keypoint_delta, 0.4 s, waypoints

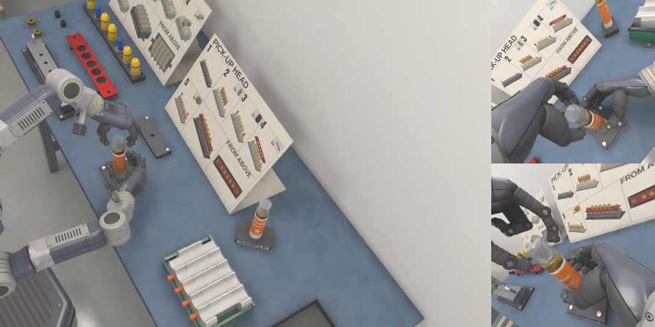R -159 1329 897, -53 29 79, 83 0 56, 43, tips 15 18 124, 21 76 125, 4 77 126, -12 76 122, -28 77 109. L -160 1247 902, 0 100 0, -98 0 -18, 43, tips 14 -17 124, 24 -74 125, 6 -74 124, -10 -40 58, -21 -39 53. Base. Camera 2268, 12 82 57, 99 -14 0

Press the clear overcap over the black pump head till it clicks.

R500500500497500496504500502t500497500i500502500m500502499r500503500l500503500 L499481499486500498512500503t500506500i500492500m500492501r500500505l500500505 B500500500
